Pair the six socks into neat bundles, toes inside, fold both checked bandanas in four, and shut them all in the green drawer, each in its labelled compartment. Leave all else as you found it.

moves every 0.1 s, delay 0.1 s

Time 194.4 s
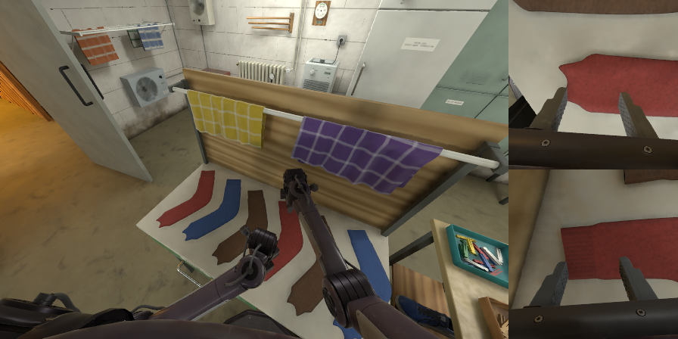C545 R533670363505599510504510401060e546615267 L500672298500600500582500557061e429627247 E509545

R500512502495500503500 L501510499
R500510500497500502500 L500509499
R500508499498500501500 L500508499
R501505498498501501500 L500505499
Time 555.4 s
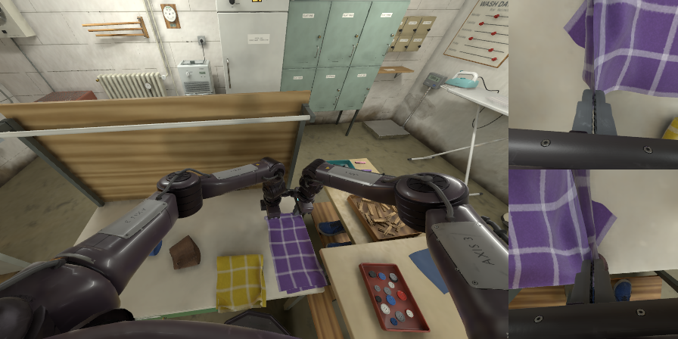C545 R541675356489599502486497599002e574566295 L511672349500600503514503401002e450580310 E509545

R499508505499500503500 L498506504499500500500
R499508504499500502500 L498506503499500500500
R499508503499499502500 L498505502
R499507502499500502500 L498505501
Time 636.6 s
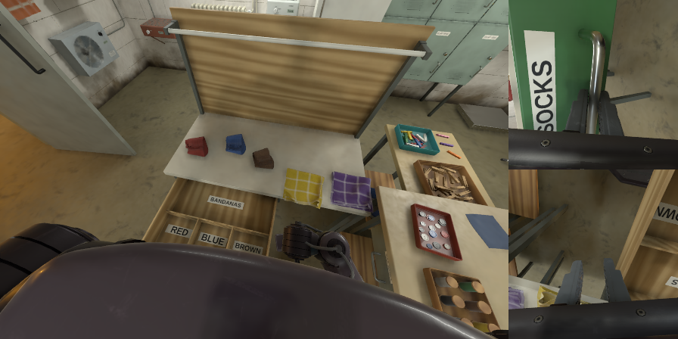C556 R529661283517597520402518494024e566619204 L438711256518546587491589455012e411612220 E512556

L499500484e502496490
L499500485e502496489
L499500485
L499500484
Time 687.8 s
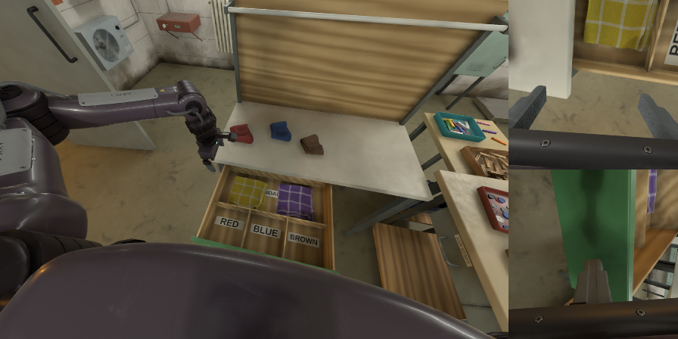C556 R551686255516562577512421561000e593596186 L456636357503598517481518403109e394547307 E512556

R501500503
R501500504500499500500
R501499505
R502499507
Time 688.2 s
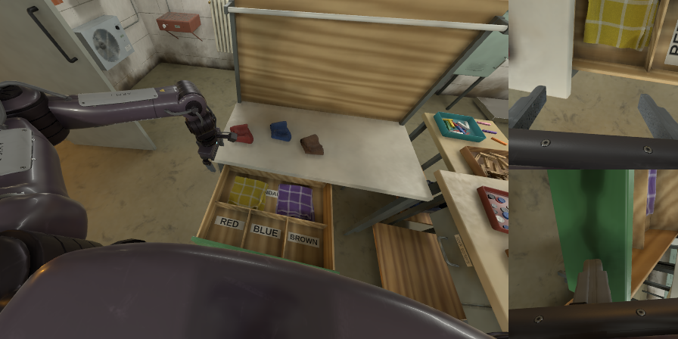C556 R551686257515562577512421561000e594596187 L456636357503598517481518403109e394547307 E512556

R502500509
R502500510
R503500513
R504500520 L500500500
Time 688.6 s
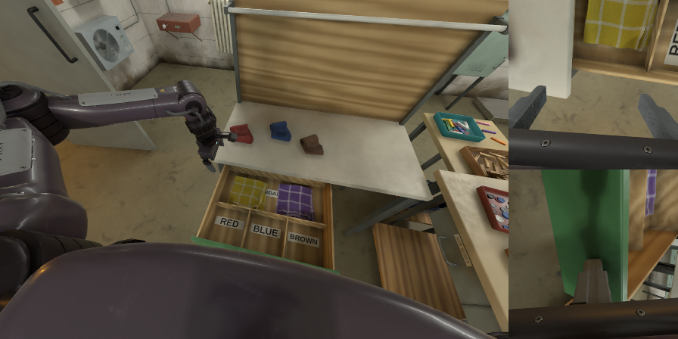C556 R551686260515563577512422561000e594596188 L456636357503598518481518403109e394547308 E512556

R505500524 L500501501499500500500
R506500525
R505500525
R505500525
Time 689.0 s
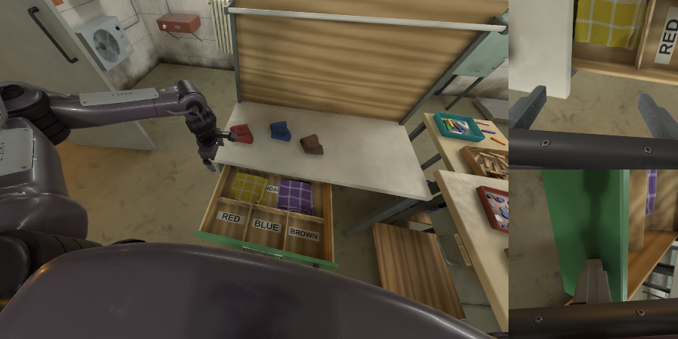C556 R553686267516563576512422561000e595597190 L456636358503599517481517403109e394547308 E512556

R505500524
R505500524 L500499500
R505500524
R505500525
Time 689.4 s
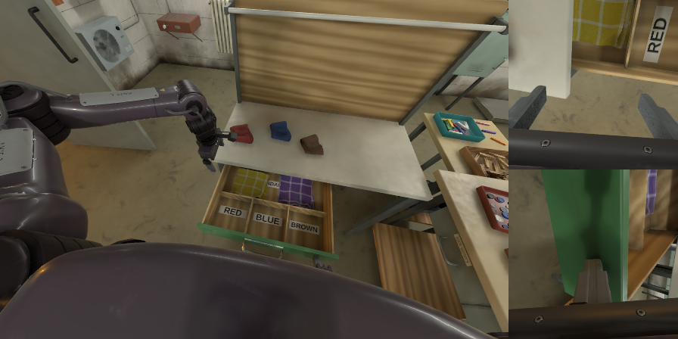C556 R554686274516563576512422561000e596598193 L456636358503599517481517403109e394547308 E512556

R505500525 L500500500
R505500524
R505500524
R505500524
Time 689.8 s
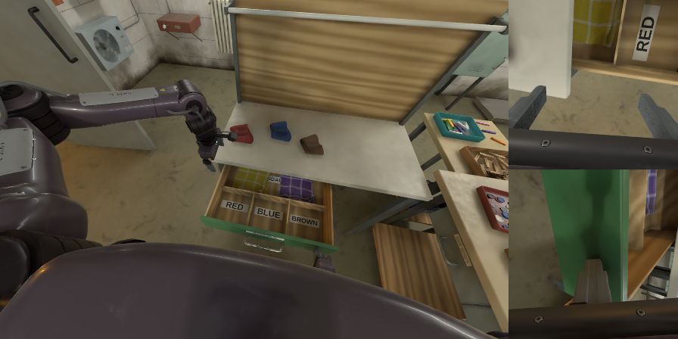C556 R556686281516563576512422561000e596599196 L456636358503599517481517403109e394547308 E512556

R505500524
R505500524
R505500524
R504500522
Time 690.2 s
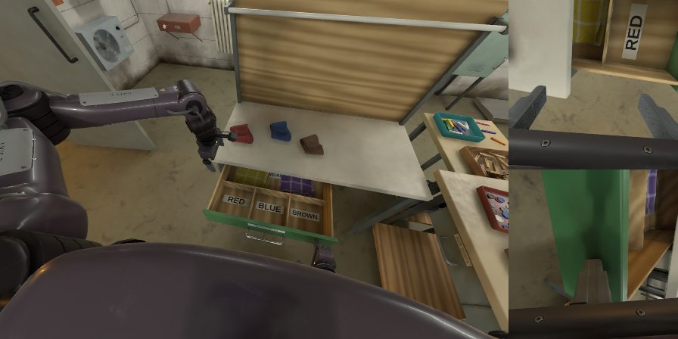C556 R558686289516563576512422561000e597601199 L456636358503599517481517403109e394547308 E512556

R504500520
R503500518
R503500516
R502500513
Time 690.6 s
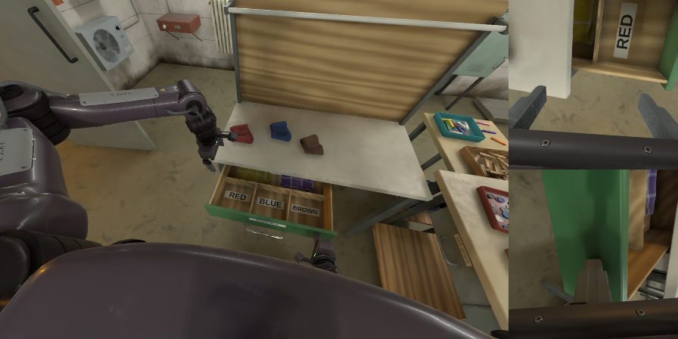C556 R559686294516562576512422561000e597602201 L456636358503599517481517403109e394547308 E512556

R502500511
R501500509
hold
hold
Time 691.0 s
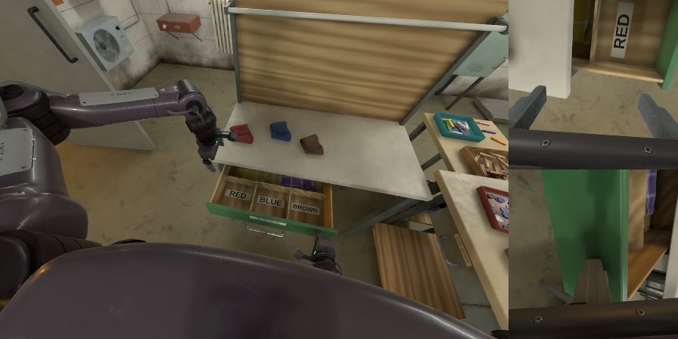C556 R559686296516562576512422561000e597602202 L456636358503599517481517403109e394547308 E512556

hold
Re494503496
Re486504486
Re481505481
R500500506e479505481
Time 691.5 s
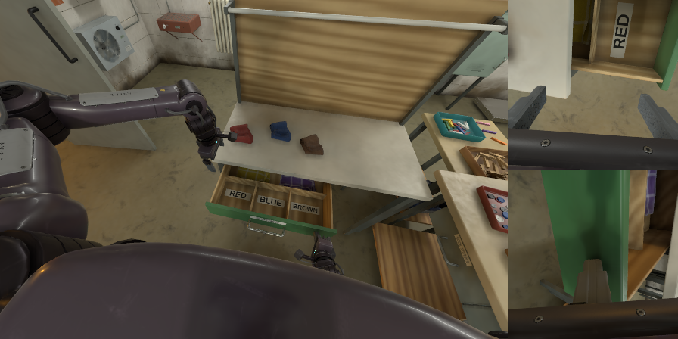C556 R559686296516562577512422561000e594603198 L456636358503599517481517403109e394547308 E512556

Re476505481
Re474504482
Re472504483
Re470504484
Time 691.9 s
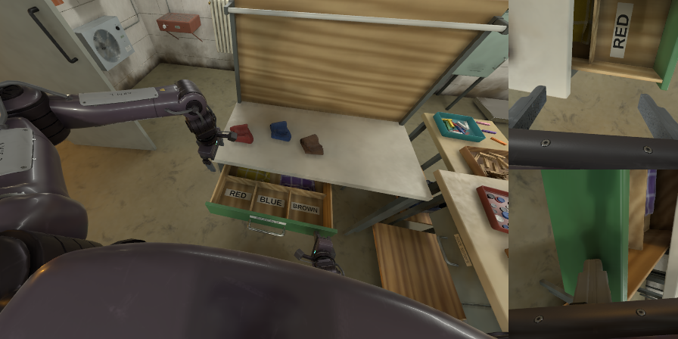C556 R559686297516562577512422561000e584604189 L456636358503599517481517403109e394547308 E512556

R500499505501499500540e471504486
R500498503501499500540e482501491
R499496501502500501540
R498491498502500501540
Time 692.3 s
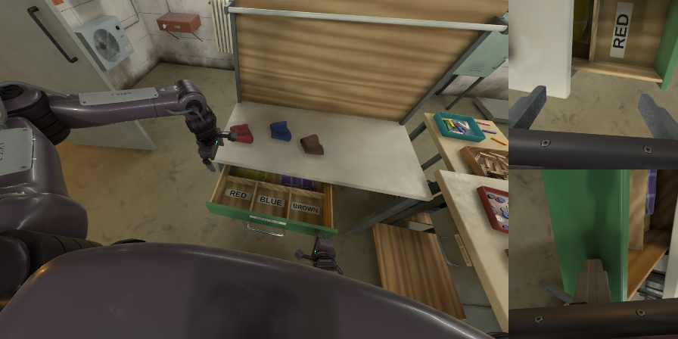C556 R559686296516562577512422561000e573605182 L456636357503599517481517403109e394547308 E512556

R498484496501499501540
R498480494499499500540
R498477495498500500540
R499473500497500501540
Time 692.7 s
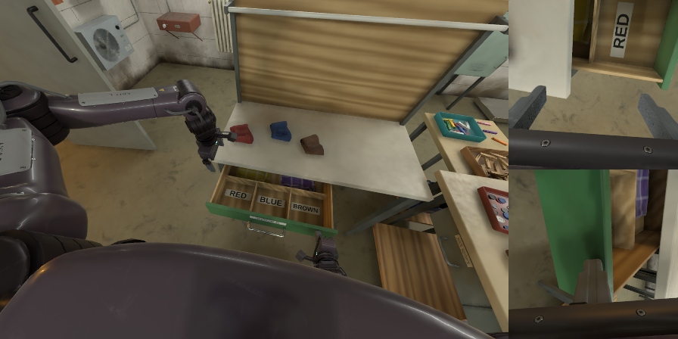C556 R558679294515563576512422562000e575602179 L456636357503599517481517403109e394547307 E512556

R501472504496500501540
R502472510494500501540
R502473515492500502540
R502474521490500503540
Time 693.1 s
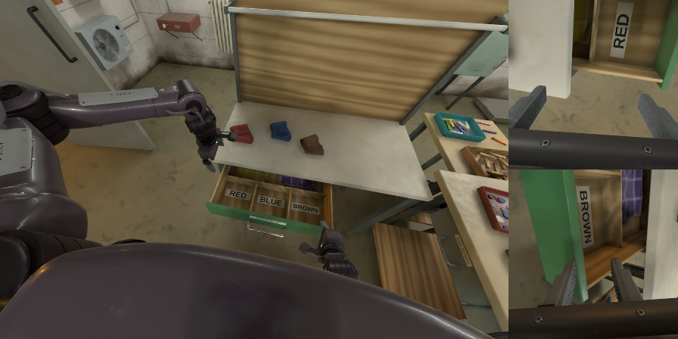C556 R559667298514569571514428568048e577599178 L456636357503599517481517403109e394547307 E512556

R503475525489500503540
R504475527488499502540e491526528
R505475528488499502500e471533532
R505475528488500502500e448538541
